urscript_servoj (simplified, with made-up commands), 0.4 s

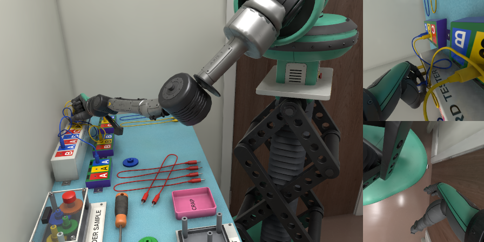R joints -3 22 -68 35 20 -20 51, -21 -270 450, -68 -6 -73, 73 -6 -68, 96, tips 15 -12 123, 21 106 124, 4 106 125, -13 107 122, -28 104 102. L joints 35 35 -46 69 18 -7 -41, 679 256 892, 83 35 -43, -41 91 -4, 0, tips 16 -36 106, 18 -56 108, 7 -45 63, -10 -43 56, -22 -42 51. Torso joints 349. Base. Camera -103 953 1319, 40 -81 -42, -90 -43 -3
right: servoj([-0.0582, 0.3759, -1.1915, 0.6031, 0.3475, -0.3506, 0.8901])
right: rq_move(0)
right: set_thumb([0.015, -0.012, 0.123])
right: set_index([0.021, 0.106, 0.124])
right: set_middle([0.004, 0.106, 0.125])
right: set_ring([-0.013, 0.107, 0.122])
right: set_little([-0.028, 0.104, 0.102])
left: servoj([0.6151, 0.6158, -0.7982, 1.1974, 0.3078, -0.1202, -0.7070])
left: rq_move(255)
left: set_thumb([0.016, -0.036, 0.106])
left: set_index([0.018, -0.056, 0.108])
left: set_middle([0.007, -0.045, 0.063])
left: set_ring([-0.010, -0.043, 0.056])
left: set_little([-0.022, -0.042, 0.051])
set_torso([0.349])
set_base([0.000, 0.000, 0.0000])

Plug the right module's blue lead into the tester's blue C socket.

right: servoj([-0.0566, 0.3748, -1.1927, 0.6017, 0.3519, -0.3518, 0.8868])
left: servoj([0.5997, 0.6190, -0.7825, 1.2216, 0.3001, -0.1336, -0.7069])
left: rq_move(200)
left: set_thumb([0.017, -0.017, 0.122])
left: set_index([0.016, -0.076, 0.122])
left: set_middle([0.007, -0.044, 0.070])
left: set_ring([-0.010, -0.041, 0.061])
left: set_little([-0.021, -0.040, 0.054])
